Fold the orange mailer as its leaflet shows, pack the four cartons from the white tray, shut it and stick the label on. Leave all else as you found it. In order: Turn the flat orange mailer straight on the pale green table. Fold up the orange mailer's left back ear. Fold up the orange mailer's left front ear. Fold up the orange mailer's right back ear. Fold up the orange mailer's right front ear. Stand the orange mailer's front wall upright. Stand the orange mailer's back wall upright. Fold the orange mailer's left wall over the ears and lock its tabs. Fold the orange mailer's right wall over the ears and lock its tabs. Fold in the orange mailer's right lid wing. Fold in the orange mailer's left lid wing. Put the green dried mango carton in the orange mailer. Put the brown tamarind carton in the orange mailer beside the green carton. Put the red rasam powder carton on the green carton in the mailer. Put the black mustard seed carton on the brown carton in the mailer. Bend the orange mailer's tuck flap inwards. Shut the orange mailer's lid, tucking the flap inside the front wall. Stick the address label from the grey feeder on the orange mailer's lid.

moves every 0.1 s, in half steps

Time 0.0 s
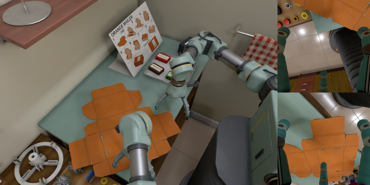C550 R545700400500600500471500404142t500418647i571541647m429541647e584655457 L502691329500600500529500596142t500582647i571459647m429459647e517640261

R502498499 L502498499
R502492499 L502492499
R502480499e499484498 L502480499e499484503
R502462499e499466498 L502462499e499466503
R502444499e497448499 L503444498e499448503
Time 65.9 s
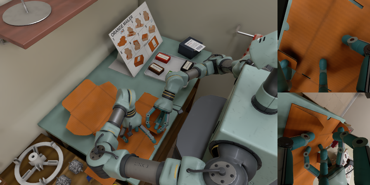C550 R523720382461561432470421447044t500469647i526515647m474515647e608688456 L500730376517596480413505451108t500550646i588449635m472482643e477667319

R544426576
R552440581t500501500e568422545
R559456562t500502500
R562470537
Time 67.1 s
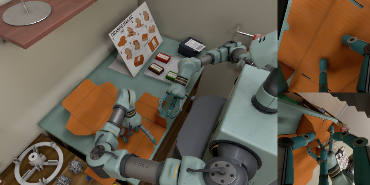C550 R538710391461559429471419449044t500470647i526515647m474515647e624674463 L500730376517597480413505452108t500550646i588449635m472482643e476667319

R516548403485492509500 L504522484e505524485
R495560419 L503522482e505524485
R474568441 L505522481
R467550469
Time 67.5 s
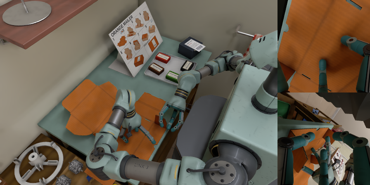C550 R538718379461553425476415453044t500470647i526515647m474515647e622684458 L500730375517597481412506452108t500548646i588449635m471480643e476668318

R469520488 L508522483
R475490501498500501500 L508522483
R475470508 L511522484
R467456515
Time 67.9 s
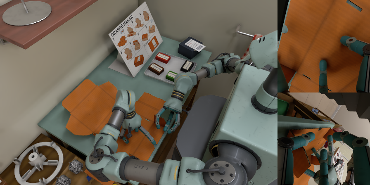C550 R534718379461552424476415454043t500470647i526515647m474515647e619687456 L500730374517597481412506452109t500547646i588449635m468480643e476669317

R456446524498502501500 L509522485
R443446533498504504500
R430450538
R421462543498504504500
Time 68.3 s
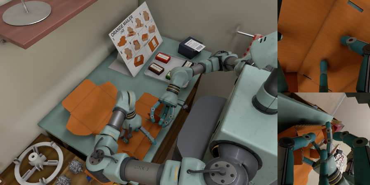C550 R527711383460551424475414456042t500473646i526515647m474515647e614685458 L501730374517597482413507452109t500547646i588449635m467480643e476669316

R419474544499506503500t500497500
R422488545499506503500 L505522490
R430498538499506503500t500495501 L504522491
R442506531499504503500t500495501 L502522492
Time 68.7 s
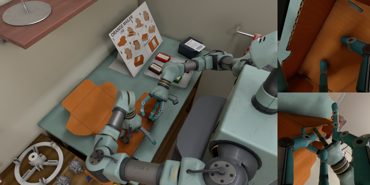C550 R515708390457550425474414457042t500473646i526515647m474515647e607685458 L500730374518597482413507452109t500547646i588449635m467480643e476669316

R456510524499504503500t500494501
R472508515
R484506508t500495501
hold
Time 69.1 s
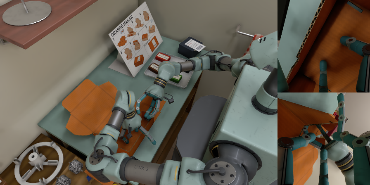C550 R511709392456550426474413457043t500472646i526515647m474515647e603685458 L500730374518597481413507451109t500547646i588449635m467479643e476669316

Rt500494502
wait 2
Rt500494502 Li489506508
Li487508509
Rt500493502 Li487508509
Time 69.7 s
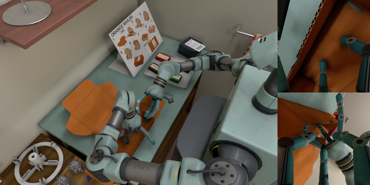C550 R511709392455550426474414457043t500471647i526515647m474515647e603685458 L500730374518597481413507451104t500547646i581453641m467480643e476669316

Li486508508
Li486508507
Rt500494501 Li486508506
Li485508505
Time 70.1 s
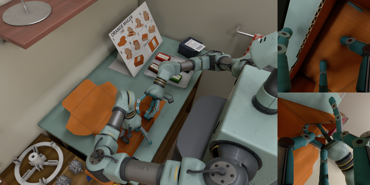C550 R511709392455550426474414457044t500470647i526515647m474515647e603685458 L500730374518597481413507451091t500547646i566462649m467480643e476669316

Rt500494500 Li485508504
Li485509503
hold
Rt500493501
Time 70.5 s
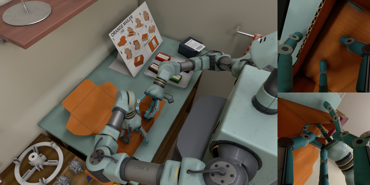C550 R511709392455550426474414457043t500471646i526515647m474515647e603685458 L500730374518597482413507451078t500546646i549472653m467480643e476669316

hold
hold
R498486501
R498466501
R498446501
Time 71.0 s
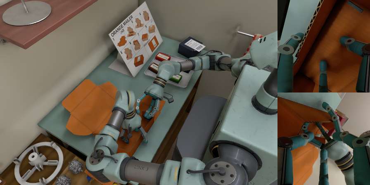C550 R511708392455550426474414457046t500466647i526515647m474515647e603684458 L500730374518597481413507451077t500546646i547473654m468480643e476669316

R503436505t500498501
R519448535t500504500 Li494503500
R534472571501500497500t500506499
R534504594497498488500
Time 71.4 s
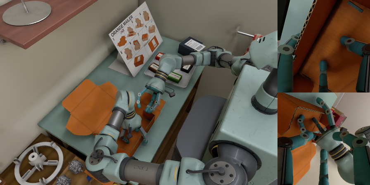C550 R512700396455550426474413457045t500468647i526515647m474515647e605680461 L500730374518597482413507451075t500546646i545474653m467480643e476669316

R524532600494498475500
R506550590493496465500
R491562578493496458500 Li498501500
R482566567491496454500 L501522490
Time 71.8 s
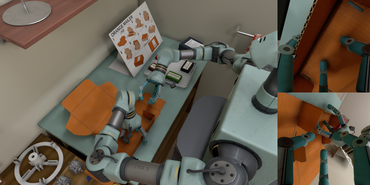C550 R515706411464554424462417459044t500470647i526515647m474515647e606676463 L501730374518597482413507451074t500547646i543475653m467480643e476669316

R479570562491496451500
R478572560491496451500
R479568557492496453500
R484550543495496465500
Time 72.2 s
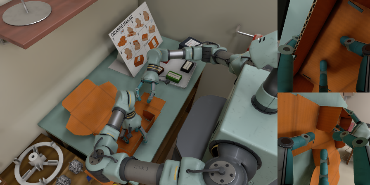C550 R513717420480557420443427462044t500470647i526515647m474515647e594675462 L500730374518597482413507451074t500546646i543475653m467480643e476669316

hold
R496510509499500491500
hold
hold
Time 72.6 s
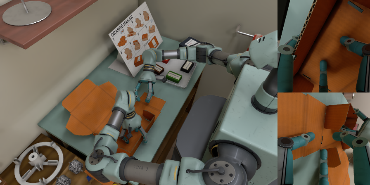C550 R512721424486557419437432463044t500470647i526515647m474515647e589675461 L500730374518597482413507451074t500546646i543474653m467480643e476669316

hold
Rt500510500i509505500m491505500
Rt500511500i514508502m486508502
Rt500519494i514508502m486508502
Rt500523487i514508501m486508501
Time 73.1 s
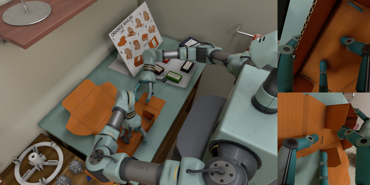C550 R512721424486557419437432463053t500482646i537521648m463521648e589675461 L500730374518597482413507451074t500546646i543474653m467480643e476669316

Rt500522486i514508500m486508500
Rt500519485i514508499m486508499
Rt500516487i514508498m486508498
Rt500514488i514508497m486508497
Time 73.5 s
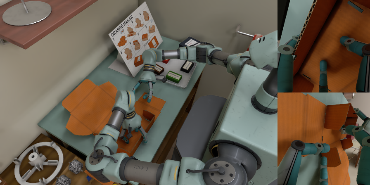C550 R512721424486557419437432463070t500508628i553530648m448530648e589675461 L500730374518597482413507451074t500546646i543474653m467480643e476669316

Rt500512490i514508496m486508496
Rt500511491i514508496m486508496
Rt500510486i514508495m486508495
Rt500508489i514508494m486508494
